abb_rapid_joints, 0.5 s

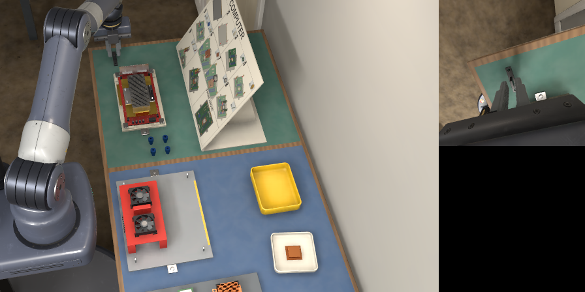R joints -68 65 45 0 70 -22, 290 579 852, 0 0 -100, 100 1 0, 16. Torso joints 484. Base. Camera 236 -845 2269, 17 57 -80, 98 -21 6
MoveAbsJ [-68.2,64.9,45.5,0.2,69.6,-22.2], vmax, fine, tool0;
g_MoveTo 15.5;
Set_torso [484.5];
Set_base [0.0,0.0,0.0];

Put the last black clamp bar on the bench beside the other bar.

MoveAbsJ [-67.9,61.7,45.6,0.2,72.6,-22.5], vmax, fine, tool0;
